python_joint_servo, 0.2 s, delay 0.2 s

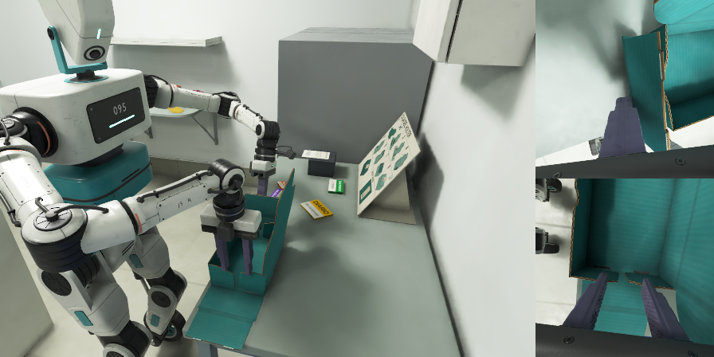R joints 75 32 -80 91 78 -89 -32, 496 -129 83, 2 6 -100, 100 -1 2, 50. L joints 66 46 -75 96 88 -75 46, 474 151 63, 0 -35 -94, 0 -94 35, 0. Torso joints 376. Base. Camera 728 -693 650, -23 85 -47, 97 26 0
right.servo_j([1.305, 0.556, -1.388, 1.584, 1.365, -1.549, -0.556])
right.gripper.move(0.050)
left.servo_j([1.157, 0.801, -1.307, 1.676, 1.532, -1.304, 0.800])
left.gripper.move(0.000)
torso.move(0.376)
base.move(0.000, 0.000, 0.000)

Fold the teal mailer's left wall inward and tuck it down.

right.servo_j([1.283, 0.545, -1.406, 1.551, 1.359, -1.536, -0.573])
right.gripper.move(0.052)
left.servo_j([1.058, 0.842, -1.216, 1.640, 1.693, -1.185, 0.641])
left.gripper.move(0.042)
torso.move(0.375)
